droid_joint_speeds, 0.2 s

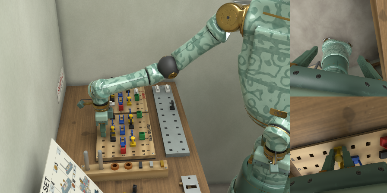R joints 19 39 22 49 59 -101 45, 339 -638 837, -1 1 -100, -81 -59 0, 21. L joints 15 -3 -36 102 66 -150 99, 345 43 899, 0 0 -100, 0 -100 0, 110. Torso joints 439. Base. Camera 1315 165 1774, -73 -45 -52, -52 85 0

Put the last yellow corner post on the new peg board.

[-0.01, 0.00, 0.01, 0.02, 0.00, -0.01, 0.01, 0.67, -0.01, 0.00, 0.00, 0.01, 0.00, 0.00, 0.00, 0.00, 0.000, 0.000, 0.000, 0.00]
